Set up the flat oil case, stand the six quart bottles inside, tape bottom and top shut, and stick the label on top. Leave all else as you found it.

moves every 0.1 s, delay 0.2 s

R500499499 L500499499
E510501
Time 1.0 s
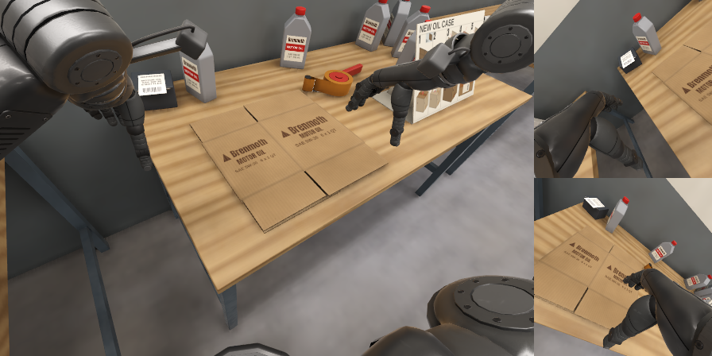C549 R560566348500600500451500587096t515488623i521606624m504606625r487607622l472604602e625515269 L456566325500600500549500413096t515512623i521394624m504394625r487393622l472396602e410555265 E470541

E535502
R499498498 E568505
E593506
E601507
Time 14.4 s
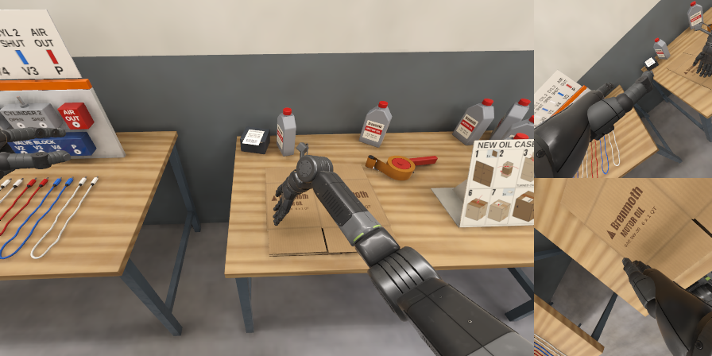C543 R496639376406535506535592516030t556604574i527643597m505653602r483644598l461621588e563604296 L412563314501599514492515401013t604436562i526356597m505460564r490463559l479462555e366542222 E500543

B510444504
B511439505
B511439505
B511443505
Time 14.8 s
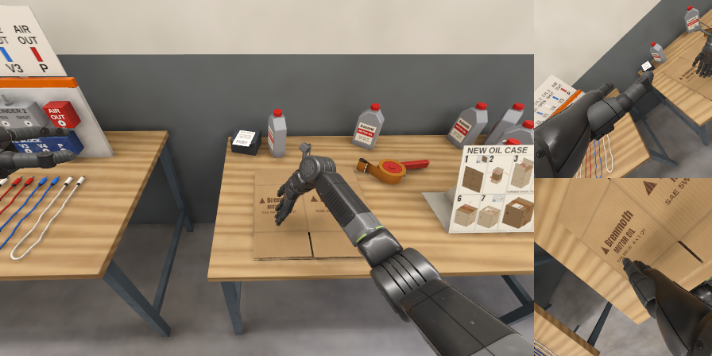C543 R498640376406534506535592516030t556604574i527643597m505653602r483644598l461621588e565604295 L414563314501599514491514401013t604436562i526356597m505460564r490463559l479462555e367542223 E500543

B509450504
R497499499 B507461503
B505473502
Rl500499500 B503488501
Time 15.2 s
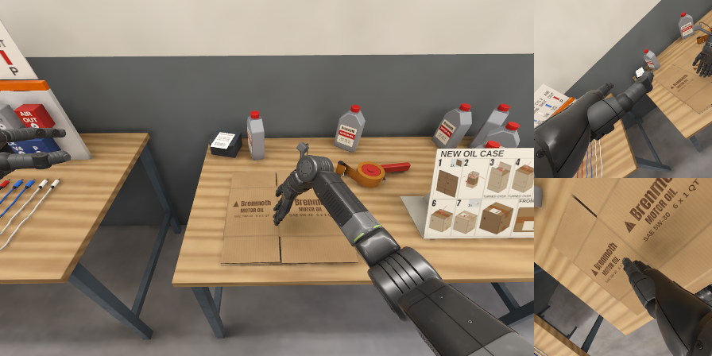C543 R496640375406534506535592516030t556604574i527643597m505653602r483644598l461621588e562604295 L412563314501599514492514401013t604436562i526356597m505460564r490463559l479462555e365541221 E500543

hold
hold
Rl499504495
hold
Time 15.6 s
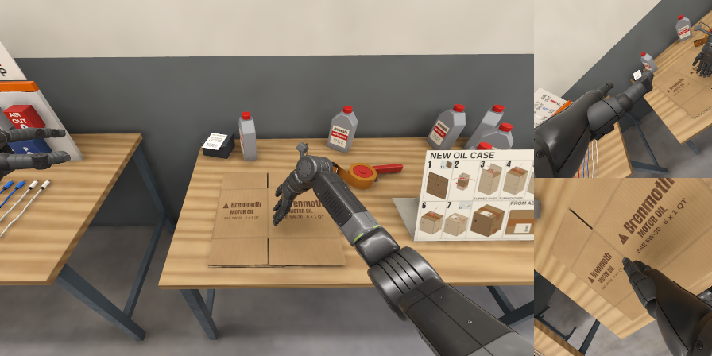C543 R495640375406534505535592516030t556604574i527643597m505653602r483644598l461619590e561604295 L411563314501599514492514401013t604436562i526356597m505460564r490463559l479462555e365541220 E500543

hold
L512495502500499499500
R502499501 L517493504499498496500
R503499502 L530491507498496493500
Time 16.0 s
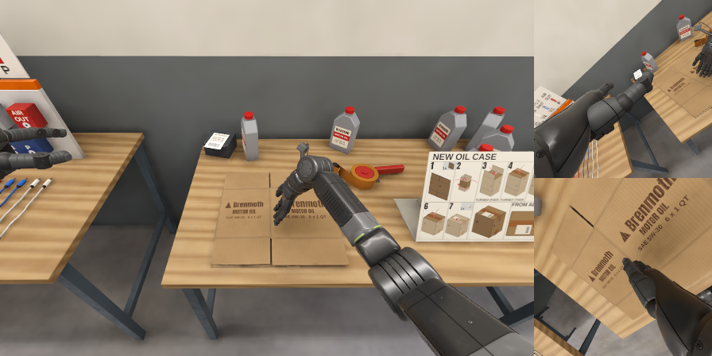C543 R497640375406535506535592516030t556604574i527643597m505653602r483644598l461620588e564604295 L413563314501599514491514401013t604436562i526356597m505460564r490463559l479462555e367542221 E500543

R505499502500500501500 L543491509497494490500
R506499502 L554494511496493489500
R506500502 L559496512496493488500
R504499501 L561498511496493488500e521518580
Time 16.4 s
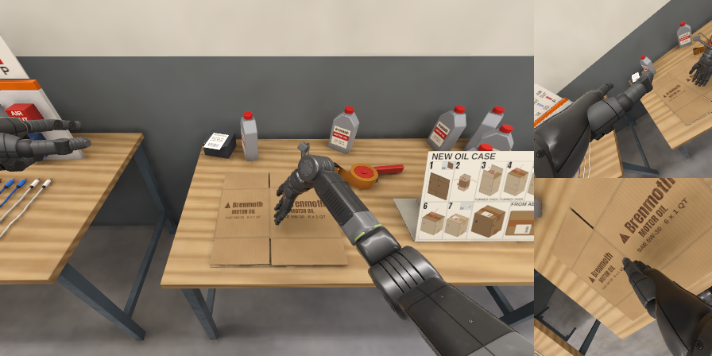C543 R497639376406534506535592516030t556604574i527643597m505653602r483644598l461621588e564603296 L423560316509599512497512401013t604436562i526356597m505460564r490463559l479462555e365547236 E500543

L561499509497493488500e527511572
L561499507497492488500e531506566
L561499505497492487500e536506562
L561499504496493487500e538497554
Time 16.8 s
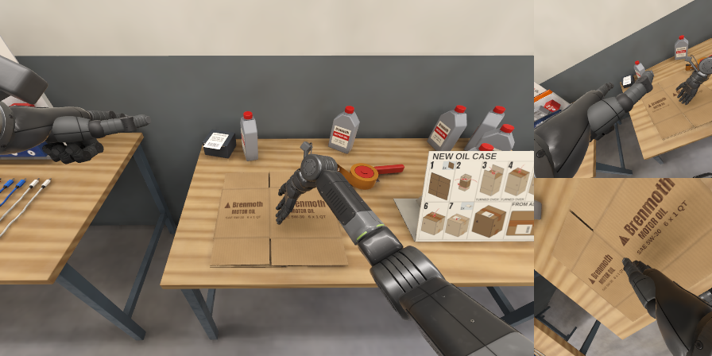C543 R498639376406534506534593516030t556604574i527643597m505653602r483644598l461621588e564603295 L445560320524597509508507401013t604436562i526356597m505460564r490463559l479462555e372555267 E500543

L560500503496493488500e537493547
L560499502497493488500e535483539
L560501499497492487500e538485536
L560503497497492487500e541489534
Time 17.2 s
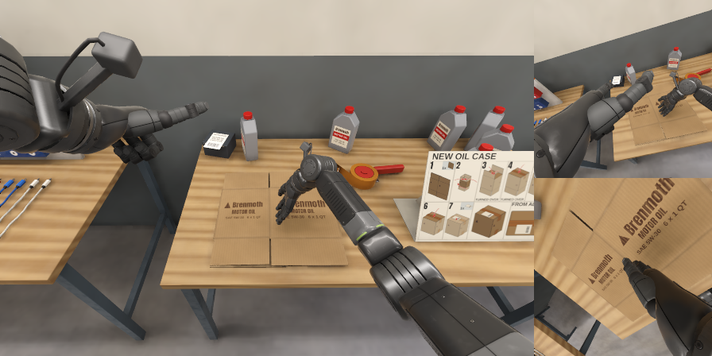C543 R498640376406534506534593516030t556604574i527643597m505653602r483644598l461621588e564603295 L468560322538592507519500402013t604436562i526356597m505460564r490463559l479462555e386554288 E500543

L558507495496493487500e546499532
L553517494496493487500
L546529493496492487500
L534542493497492487500
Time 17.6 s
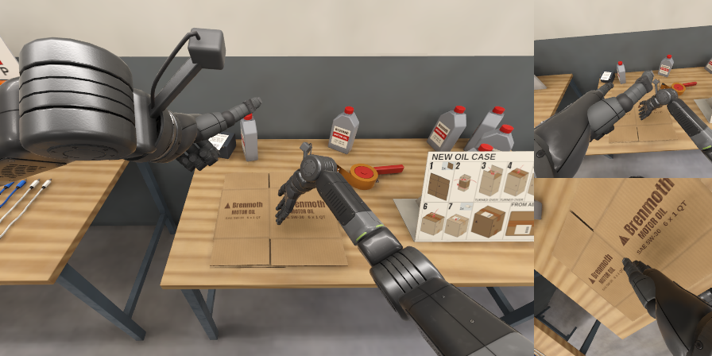C543 R498640376406534506534593516030t556604574i527643597m505653602r483644598l461621588e564603295 L491561322552585508528492404013t604436562i526356597m505460564r490463559l479462555e402551302 E500543

L524553493497492486500
L517560494497492486500
L515563494496492486500
L514563495496492487500
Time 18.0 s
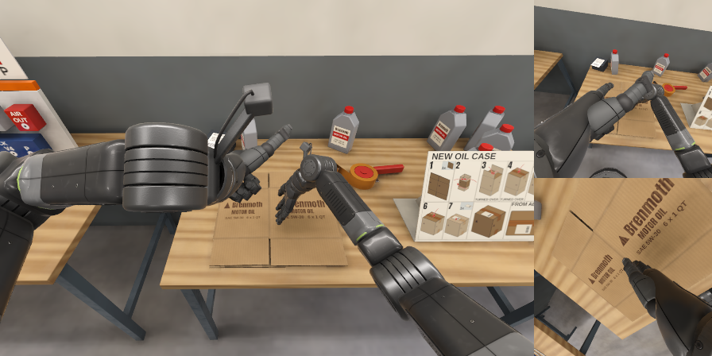C543 R498640376406534506534593516030t556604574i527643597m505653602r483644598l460621588e563603295 L506576320565575510535481408013t604436562i526356597m505460564r490463559l479462555e412563306 E500543

L515564495496492487500
L515564495497492486500
Rl500499500 L515565494497492486500e498551466
L514565494497492487500e499551460
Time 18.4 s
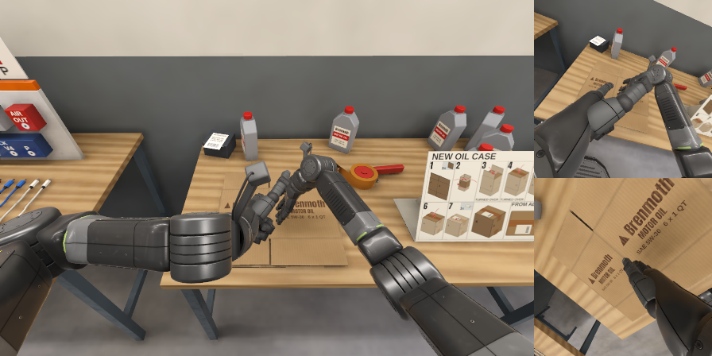C543 R498640376406534506534593516030t556604574i527643597m505653602r483644598l460621588e564603295 L512599318576563513540470414013t604436562i526356597m505460564r490463559l479462555e413585299 E500543

L514564494496492487500e504556448
Rl499504495 L514564494496492486500e508560435
L513564494497492486500e513556428
L513564495497491487500e518549426
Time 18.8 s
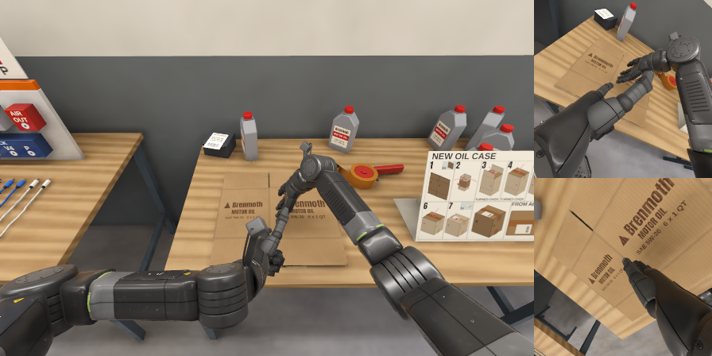C543 R498640376406534506534593516030t556604574i527643597m505653602r483644598l461618591e564603295 L519623316585550518542458419013t604436562i526356597m505460564r490463559l479462555e413605284 E500543

L512560495497492488500e524539429
L509547496497493491500e523527442
L506533497498495494500e519517457
L502516499e512508477
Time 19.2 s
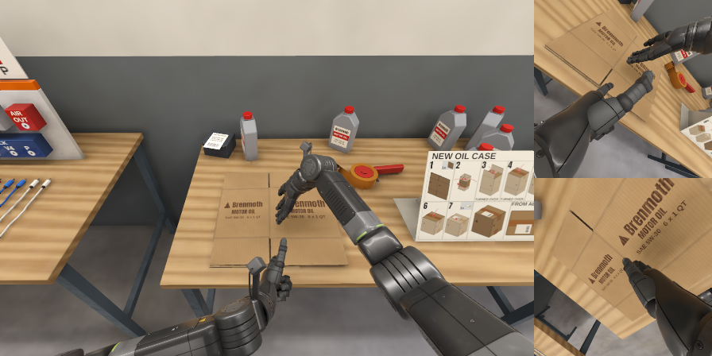C543 R498639376406534506534593516030t556604574i527643597m505653602r483644598l461620588e564603295 L524647315590535525542447426013t604436562i526356597m505460564r490463559l479462555e419624258 E500543

L500507500500499499500
hold
hold
L500499500
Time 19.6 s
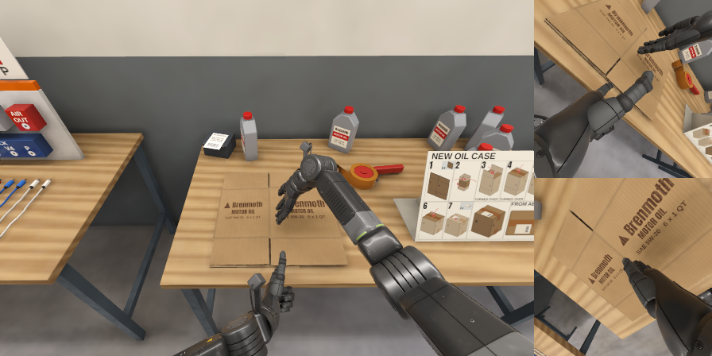C543 R498639377406534506534593516030t556604574i527643597m505653602r483644598l461621588e563603296 L526656314591531528541443429013t604436562i526356597m505460564r490463559l479462555e424628246 E500543

hold
hold
R499499499 L499499500
hold
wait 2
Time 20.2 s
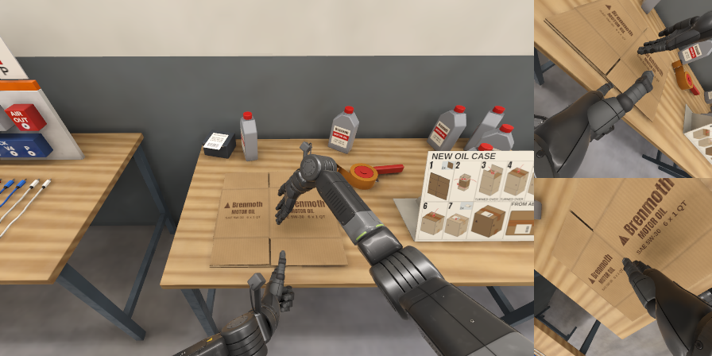C543 R498640376406534506534593516030t556604574i527643597m505653602r483644598l460621588e563603296 L525656314591531528541443429013t604436562i526356597m505460564r490463559l479462555e424628246 E500543

R500501498501500500500 L499500499
R500504498 L499503499500500499500e503502491
R500509498 L499508500e506504486
R499512498 L500513501
R499515498 L499514502501500500500
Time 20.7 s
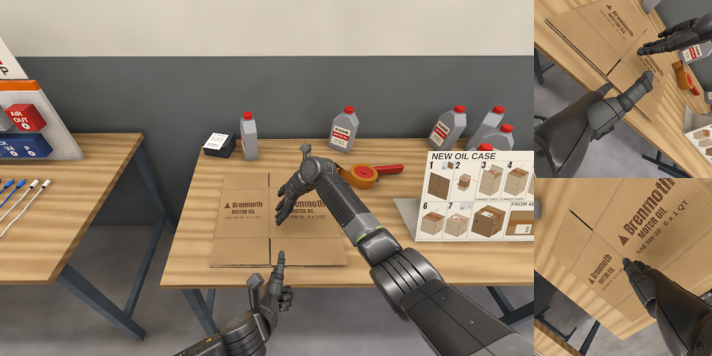C543 R498641376406534506534592517030t556604574i527643597m505653602r483644598l460621588e563604295 L525657314591530528541443429013t604436562i526356597m505460564r490463559l479462555e424628246 E500543

R499517499 L500512502
R500516500 L500507502
R500513499
R501510499
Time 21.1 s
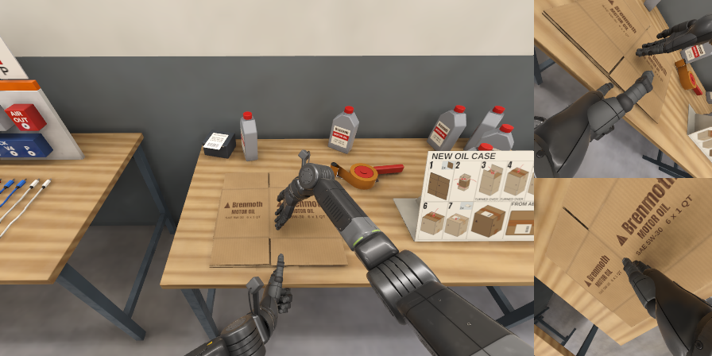C543 R497647376406534506534593517030t556604574i527643597m505653602r483644598l460621588e562605294 L525662315591530528541443428013t604436562i526356597m505460564r490463559l479462555e426629242 E500543

R500510498m500501500
R499510499m500502498
hold
Rm499505494
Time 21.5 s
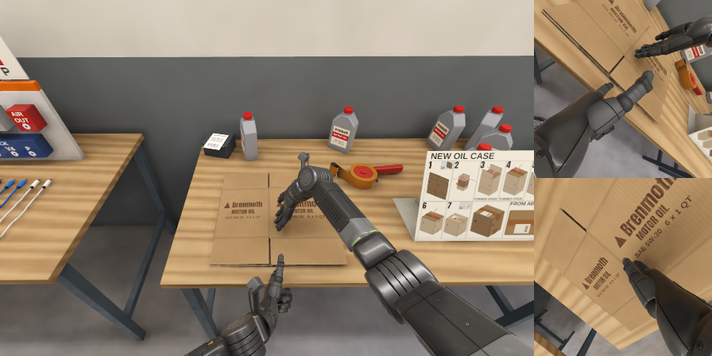C543 R498649377407535506536592517028t556604574i527643597m505650606r483644598l460621588e561605295 L525662316591530528541444428013t604436562i526356597m505460564r490463559l479462555e426629243 E500543

Rm499506492
Rl500499500
Rm500507491
Rm500507490
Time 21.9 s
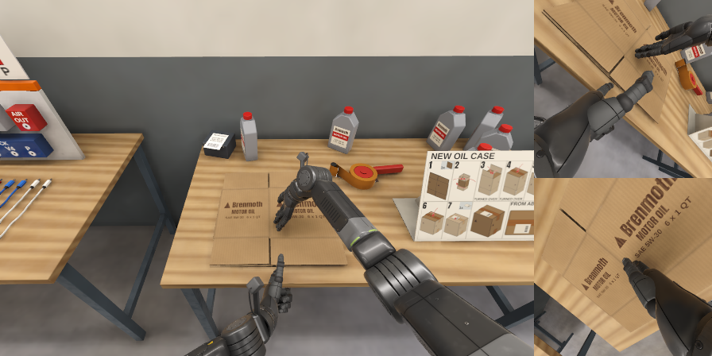C543 R498649377407536506537591517028t556604574i527643597m504649607r483644598l460621588e561605296 L525662316591530528541444428013t604436562i526356597m505460564r490463559l479462555e426629243 E500543

Rm500507490l499504495 L499501502
Rm500507489
Rm500507488
Rm500507488 L500500502
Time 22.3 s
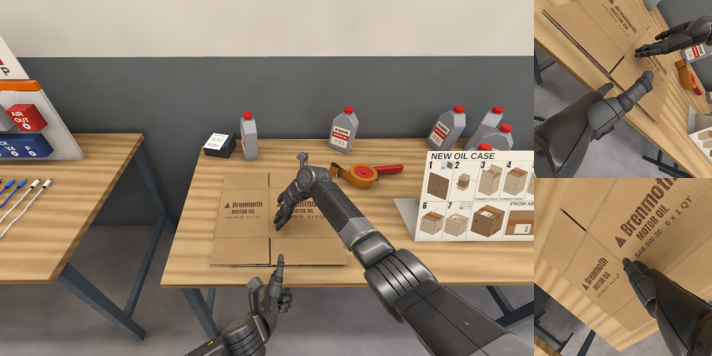C543 R498649377407536506537591517028t556604574i527643597m504650607r483644598l461619590e561605296 L525662316591530528541444428013t604436562i526356597m505460564r490463559l479462555e426629243 E500543

Rm499506491
Rm499507492
Rm500509490 L500502503
L500506505
Rm500508493 L500508508
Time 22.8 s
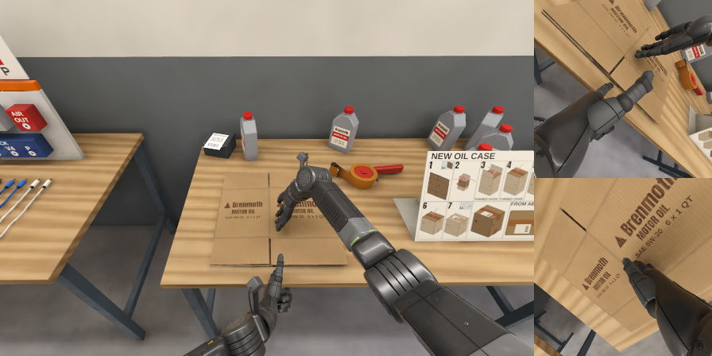C543 R498649377407536506537591517028t556604574i527643597m504649602r483644598l460620588e561605295 L525662316591530528541444428013t604436562i526356597m505460564r490463559l479462555e426629243 E500543

L500508510499500500500
Rm499509492 L500505512
Rm499508492 L500501512
Rm500507492 L500497510
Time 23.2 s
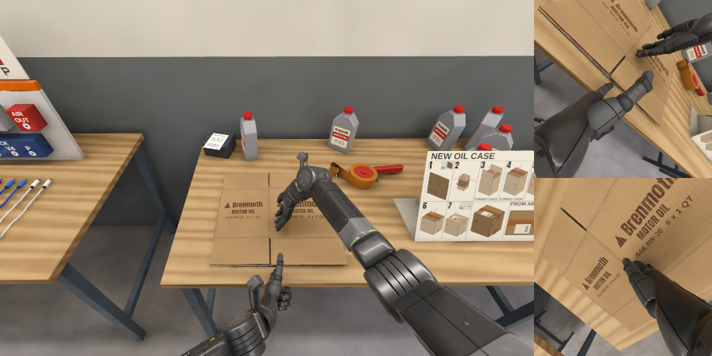C543 R497649377407536506537591517028t556604574i527643597m505651603r483644598l460621588e561605296 L525665318591530528541443428013t604436562i526356597m505460564r490463559l479462555e427629245 E500543

Rm500506494 L500492507e498498508
L500490505i502500500e497498507
L500488506i505500499e497498508
Rm500509490 L500489508503500500500i509499497e499499504
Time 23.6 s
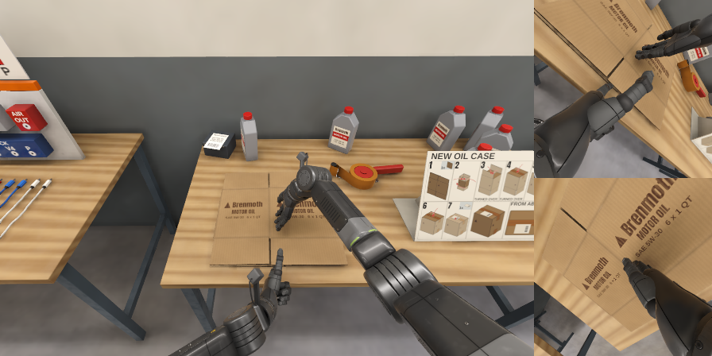C543 R497649377407536507537591517028t556604574i527643597m504651604r483644598l460621588e561604296 L525664321591530528541443429013t604436562i524357597m505460564r490463559l479462555e427629248 E500543

Rm500510488 L500488510508500499500i511499497
Rm499509489 L500489512514501499500i514498496
R502510499499500503500m496509488 L499491514518501499500i514497496e511506479
Rm495507491 L498497516516501499500i513500499e515506480
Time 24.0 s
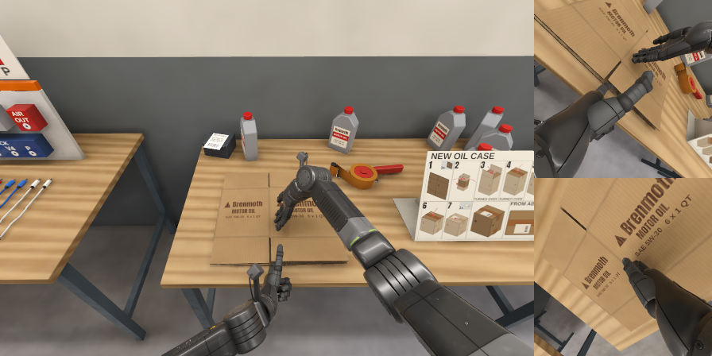C543 R497649377407536507537591518029t556604574i527643597m507652604r483644598l460621588e561604296 L525661323591529530541444428013t604436562i525358597m505460564r490463559l479462555e427629248 E500543

Rm493507490 L498504517i510501501
R502509496m491508489 L498510519i504500500
R502509497m489509488 L499512519i497500500
Rm488508489 L499511517497501501500i491500499
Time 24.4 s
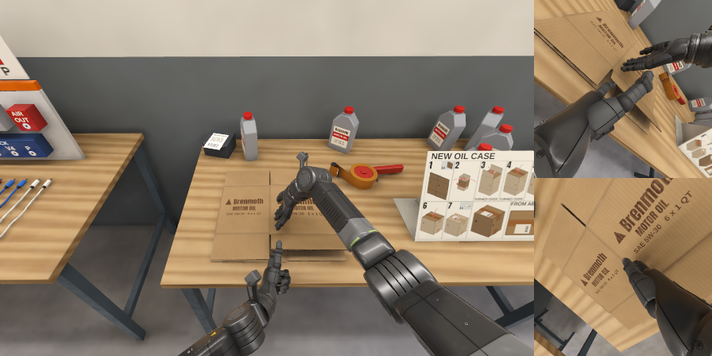C543 R497649377407535507536591519030t556604574i527643597m513653602r483644598l460621588e561605295 L525660327591522534540456420013t604436562i533357597m505460564r490463559l479462555e431631242 E500543

Rm487508489 L499508512490501502500i489494492
Rm485508489 L498509507487500502500i491494492
Rm484508488 L499511503490500502500i497495493
Rm483507488 L499513501i506495493
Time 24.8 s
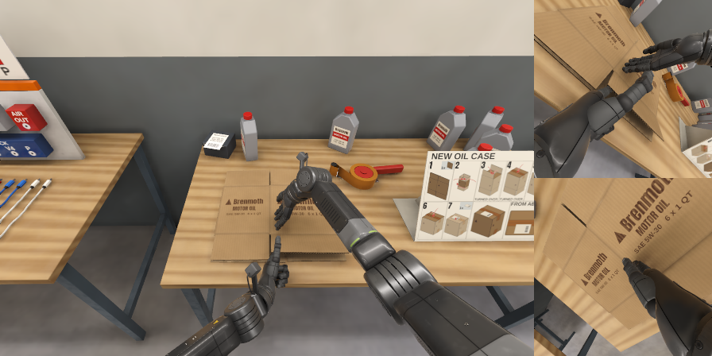C543 R497649377407535507536591520030t556604574i527643597m513654601r483644598l460621588e561605295 L524664333592524533540453421012t604436562i522358599m505460564r490463559l479462555e432630248 E500543

Rm482506490 L499517501497501501500i509496493
Rm483505492 L499515501i508496493
Rm483504492 L498511502i501495492
Rm483504492l500499500 Li490494492
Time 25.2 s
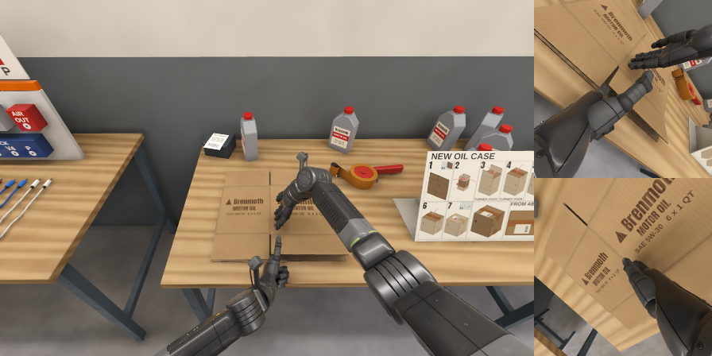C543 R497648378406535507535591521030t556604574i527643597m510654601r483644598l460621588e561605295 L525667334591528531542449425014t604436562i531354594m505460564r490463559l479462555e432629252 E500543

Rm482504491 Li487494492l500500501
Rm481506487 L498505501i486494492l499500501
R502508497m481506486l499504495 Ll498500501
R502503500m480506486 Li486496494
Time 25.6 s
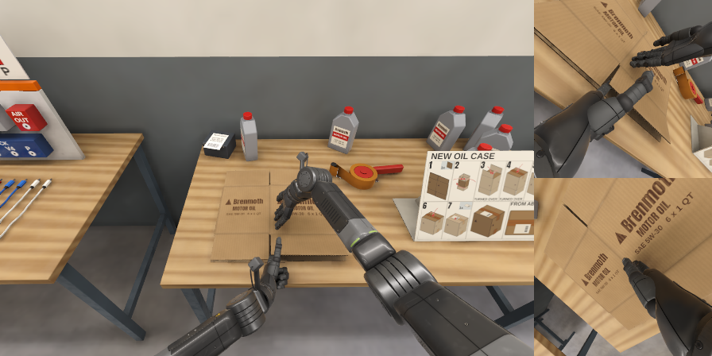C543 R497649378406535507535591521030t556604574i527643597m508653603r483644598l461619590e561605295 L525668333591528530541449425015t604436562i537352591m505460564r490463559l479462554e432629251 E500543

R504498502495502501500 Li486498497
R508491501498500499500m486508483 Li486501502l501499501
R514487497502497496500m489503492 Li485508509l502499500
R520487488507492493500m501498504 Li485512514l503499500
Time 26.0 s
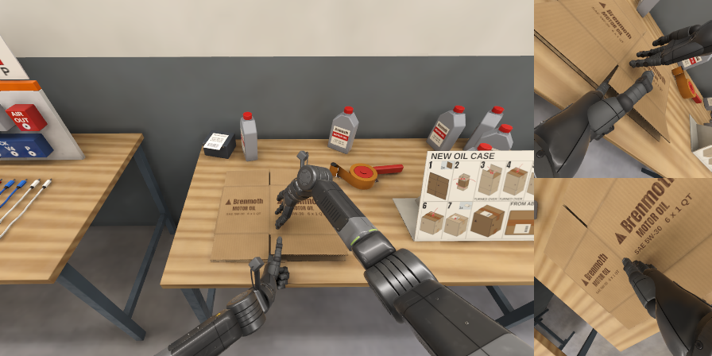C543 R497648378407535506536591520031t556604574i527643597m494655596r483644598l460620589e561604296 L525668334591528530541450424016t604436562i534352589m505460564r490463559l477463555e432629251 E500543

R524492479509488490500m514496513 Li485512513
R527495473510486488500m517496512 Li485509510
R527495472511486487500 Li486508508l500501501
R527495471511485487500m506497504 Li486505506l499501501
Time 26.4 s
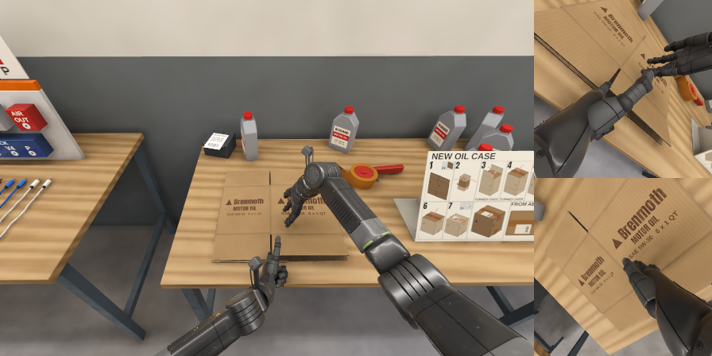C543 R505644373410543501542586529032t556604574i527643597m491658593r483644598l460620588e569606292 L524668334590529532543450424012t604436562i532358598m505460564r490463559l479462554e433629251 E500543

R526496471511485487500e536502483 Li486504504l498501501
R523498471511485487500e535501483 Li486501501l498500501
R520502469511486488500e532501481 Li486498497l498500501
R515506468510486488500 Li487496495l499499500
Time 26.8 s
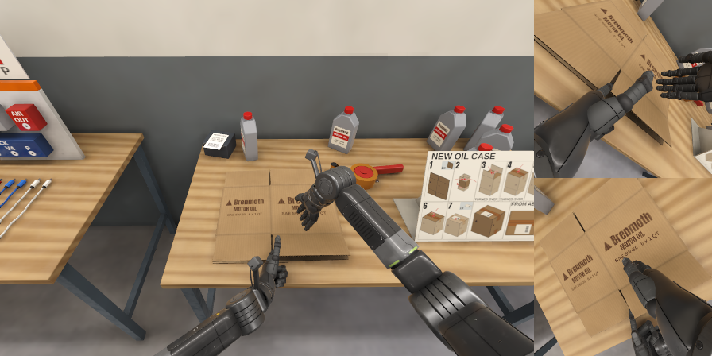C543 R515643362419559493548572549030t556604574i527643597m504654601r483644598l460620588e582609286 L524668334590529532543451424011t604436562i532360601m505460564r490463559l478463555e432629251 E500543

R512509466510486488500 Li487494493l501499499
R509511466511486487500 Li487494493l502498498
R509512465511485487500 Ll504498498
R509511466511485487500l500502497 Ll504499499
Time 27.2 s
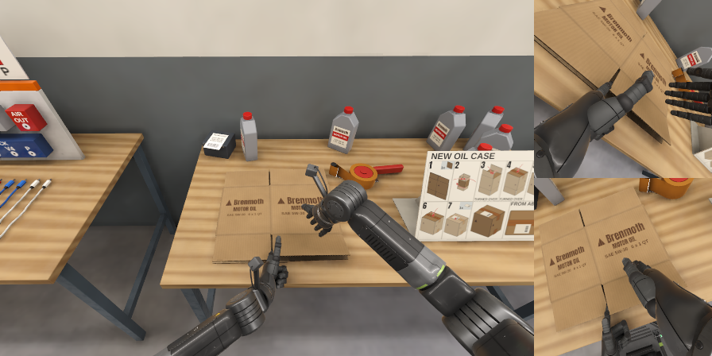C543 R522645350432573489548556567030t556604574i527643597m505654601r483644598l460621588e593610278 L524668334591529531542451424013t604436562i532357597m505460564r490463559l477462555e432629251 E500543

R510511466511486487500 Ll503501500
R509511466511486487500 Li486496493l501503502
R509512465511486487500 Li487495492l499502502
R509512466510486487500e519496480 Ll499500501
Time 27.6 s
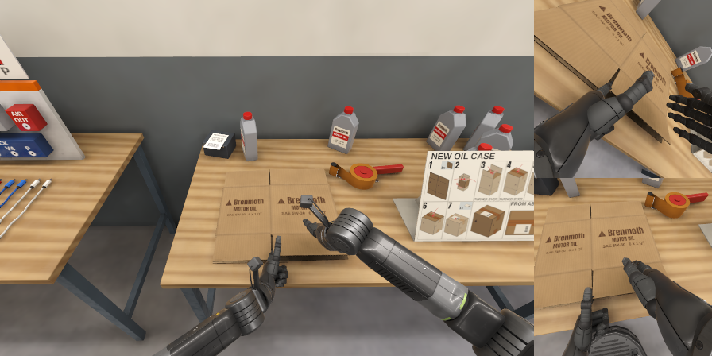C543 R526650336448585490542536583030t556604574i527643597m505654601r483644598l461621588e601610270 L524668334591528531541450424013t604436562i532356597m505460564r490463559l480461553e432629251 E500543

R510514467510486487500e518495480 Li487494492l498499501
R509517472511486487500e516496481 Ll497498501
R509521477511486487500 Li487495492
R509524482511486487500 Li486495492
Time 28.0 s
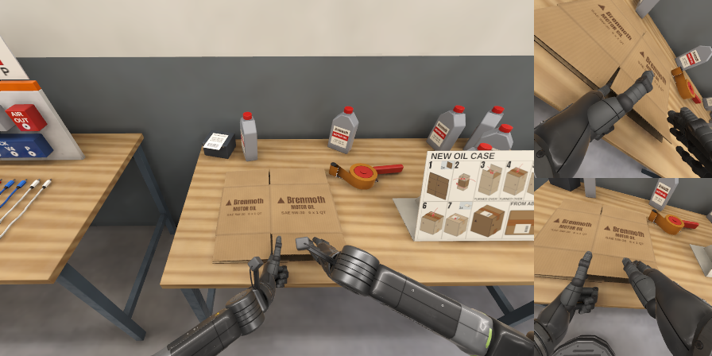C543 R531655323466594495530517594030t556604574i527643597m505654601r483644598l461620588e608609262 L524668334591528530541450423014t604436562i533355595m505460564r490463559l478463554e432629252 E500543

R510526484511486487500 Ll501500501
R510528485511486487500 Ll502501501
R510528485511486487500 Ll504502501
R508528488511487488500 Ll504502500
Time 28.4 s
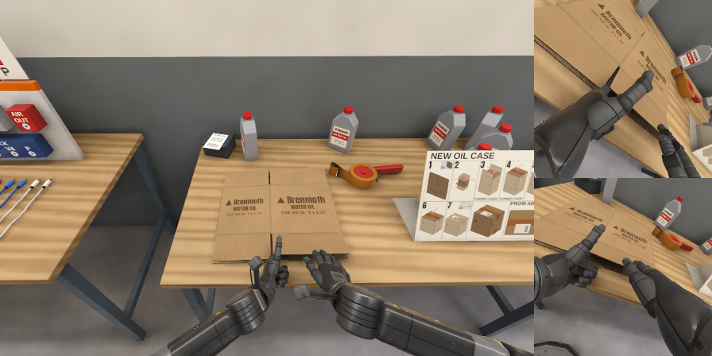C543 R535664315482598504513498599030t556604574i527643597m505654601r483644598l461620588e612609255 L524668334591528530541450424014t604436562i532354594m505460564r490463559l477462555e432629252 E500543

R506528492511489490500 Ll504501499
R502529501511493494500 Ll502500498
R499530510511497498500e488511495 Ll500499499
R497524520509499500500 Ll499499500e497498503
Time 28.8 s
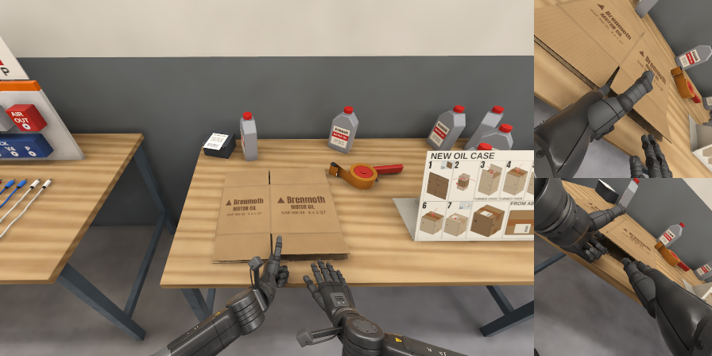C543 R539674311496598517495483598030t556604574i527643597m505654601r483644598l461621588e613609249 L524668334591528530541450423014t604436562i532354594m505460564r490463559l480464555e432629252 E500543

R497517526507500500500 Ll499499500
R497509531504500500500 Li486495492
R498505533503500500500
R500502534
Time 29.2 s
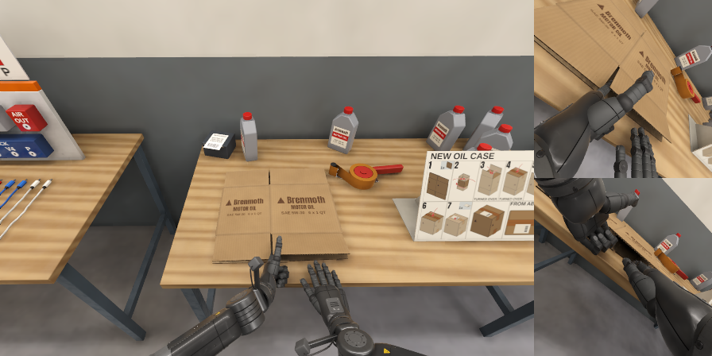C543 R539684317497596529491471595030t556604574i527643597m505654601r483644598l461621588e608613249 L524668334591528530541450423014t604436562i532354594m505460564r490463559l479463554e431629252 E500543

R500501533
R500501531
R499499529e493499518 L496508499
R499497523 Li486495491
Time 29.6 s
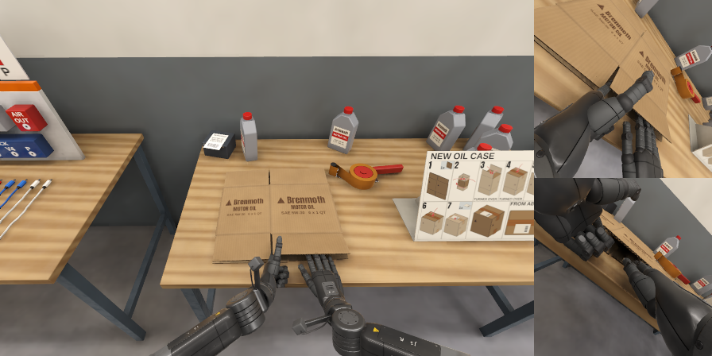C543 R539686329497595532491468594030t556604574i527643597m505653602r483644598l461621588e604615254 L524668334591528530541450423015t604436562i532354593m505460564r490463559l479463554e431629252 E500543

R500496517
R500494513m499500500
R500492512r499500500l499502497 Ll500499501
R499490512 Li486495491l499499501
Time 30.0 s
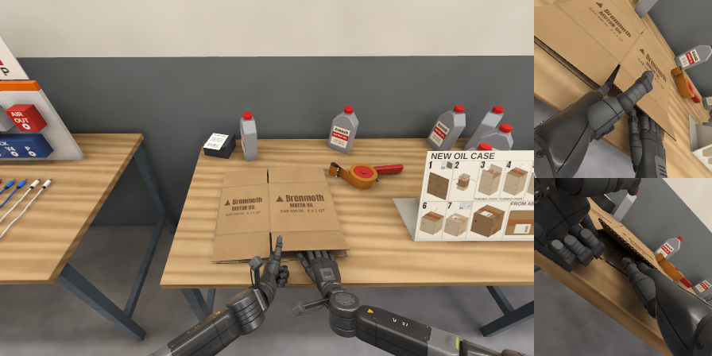C543 R539685338497595532491468594030t556604574i527643597m505653602r483645598l461621588e602615259 L525668334591528530540450423015t604436562i532352591m505460564r490463559l479463554e431629253 E500543

R499489511m499502498 Ll498499501
R497486511m499503496
R496484511m498503496l500502497 Li486498495l499500501
R493480510m498504496 Li486499498l500501500
